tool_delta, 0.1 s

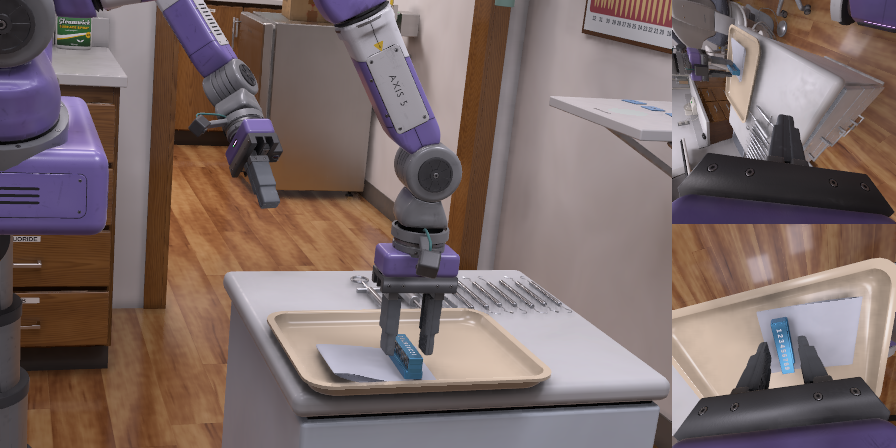R 133 489 1253, 0 100 0, -97 0 -24, 39. L -68 416 1625, 37 67 -65, -33 74 58, 0. Camera 1308, 2 26 96, 100 -9 0

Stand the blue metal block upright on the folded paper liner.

R510503463 L500500500500500500501
